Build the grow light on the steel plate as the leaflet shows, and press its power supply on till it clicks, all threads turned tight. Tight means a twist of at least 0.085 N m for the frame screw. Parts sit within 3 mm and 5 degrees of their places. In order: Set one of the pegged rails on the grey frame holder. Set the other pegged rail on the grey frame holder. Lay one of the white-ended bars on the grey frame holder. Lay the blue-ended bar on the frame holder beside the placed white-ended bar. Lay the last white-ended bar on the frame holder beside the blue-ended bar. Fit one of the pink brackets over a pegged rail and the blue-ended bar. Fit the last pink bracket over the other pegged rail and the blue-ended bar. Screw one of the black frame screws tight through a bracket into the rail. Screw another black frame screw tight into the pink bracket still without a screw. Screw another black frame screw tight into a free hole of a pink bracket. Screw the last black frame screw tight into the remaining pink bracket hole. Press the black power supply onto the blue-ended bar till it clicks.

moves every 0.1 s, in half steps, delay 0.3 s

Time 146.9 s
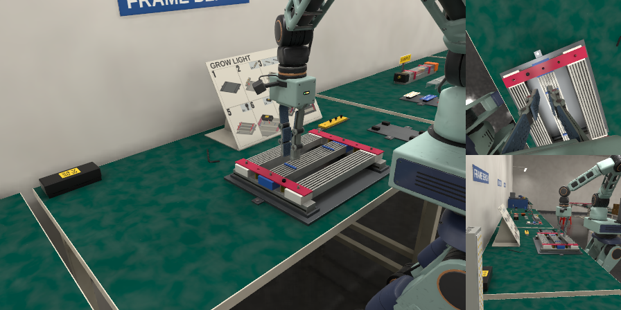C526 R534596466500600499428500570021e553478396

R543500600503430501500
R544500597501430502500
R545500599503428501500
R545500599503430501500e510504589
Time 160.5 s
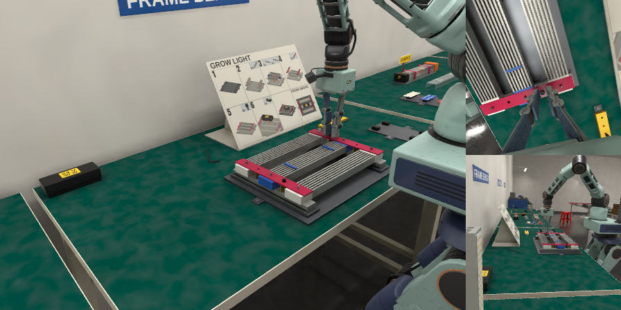C526 R568606511500600499417500556018e547483444

R500500500501382502500
R499500498501384502500
R500498500501384502500e538474515
R502498499501382502500
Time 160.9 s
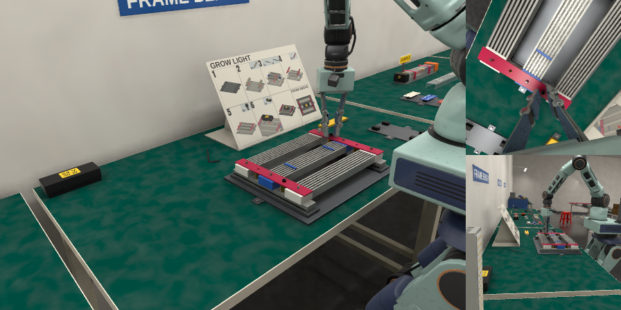C526 R568606511500600499402500480018e556476449

R500500500501380502500
R500500500501382502500e537480517
R500500500501382502500
R500500500501380502500
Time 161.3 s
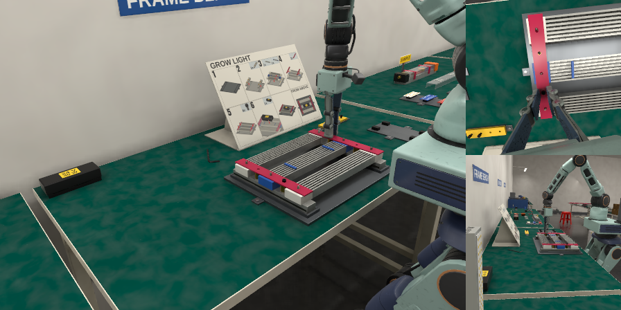C526 R568606511500600500454500411018e565470453

R501500502501382502500e537486515
R500500500501382502500
R499500498501382502500
R502502499501382502500
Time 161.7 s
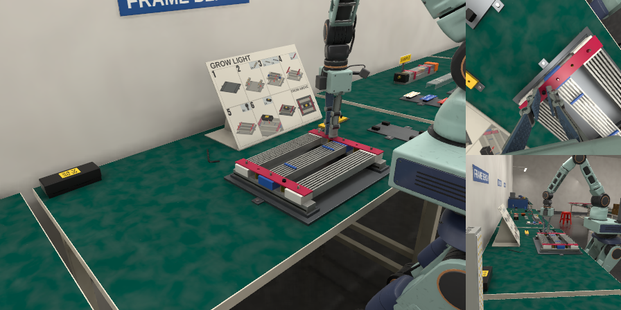C526 R568606511500600500551500414018e573467457

R500502500501388502500
R500502500501432502500
R500502500500478500482
hold
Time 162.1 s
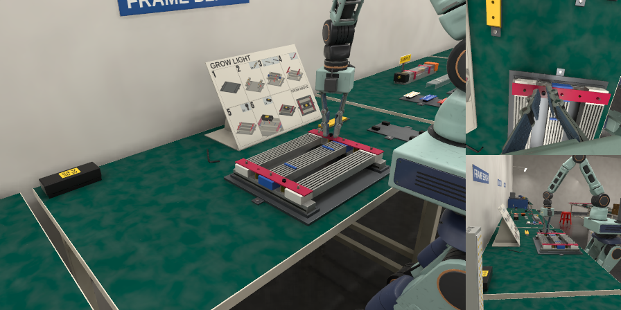C526 R568606511500600500596500473018e582465461

R500500500500500500500
hold
hold
hold
